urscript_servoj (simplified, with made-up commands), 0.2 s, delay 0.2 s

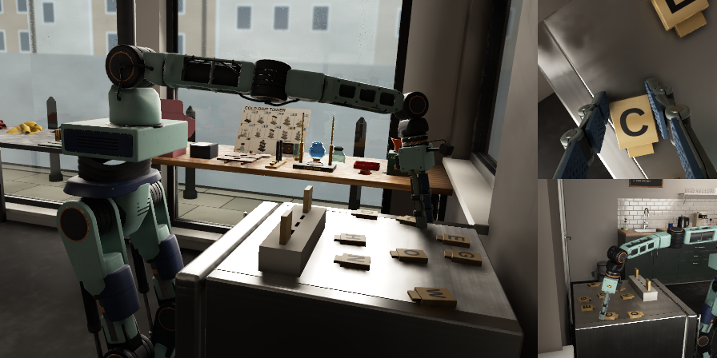R joints 3 92 76 30 91 -72 47, 779 119 875, 23 -8 -97, -31 -95 0, 45. Torso joints 437. Base. Camera 700 -1046 1205, -27 94 -22, 96 28 4
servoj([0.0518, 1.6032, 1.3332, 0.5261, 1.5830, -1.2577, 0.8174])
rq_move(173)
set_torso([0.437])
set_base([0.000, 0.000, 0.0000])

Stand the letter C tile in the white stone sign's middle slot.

servoj([0.2024, 1.5169, 1.3110, 0.8385, 1.5449, -1.2375, 0.9693])
rq_move(190)
set_base([0.000, 0.000, -0.0002])
